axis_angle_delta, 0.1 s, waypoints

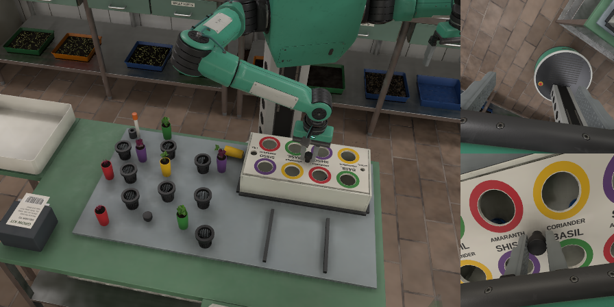R 534 -112 121, 1 0 -100, -41 -91 0, 23. L 398 332 338, 0 0 -100, 0 -100 0, 110. Base. Camera 1403 -512 1110, -68 12 -73, 17 99 1

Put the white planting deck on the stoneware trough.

right position: 0.0 0.0 -1.0; gripper: 0.0
left position: 0.0 0.0 0.0; rotation: 0.55 -0.83 0.04 0.1
base: 0.0 0.0 0.0
